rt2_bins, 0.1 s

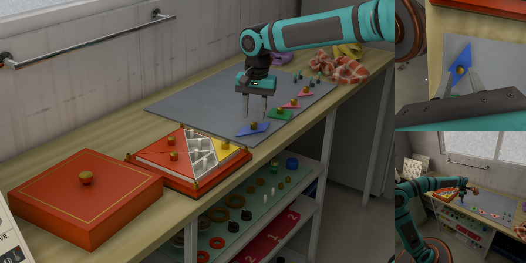R 610 -102 867, 0 1 -100, 95 32 0, 38. Base. Camera -25 1103 1507, 51 -73 -46, -82 -57 1

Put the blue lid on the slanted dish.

0 128 128 128 128 128 128 167 128 128 128
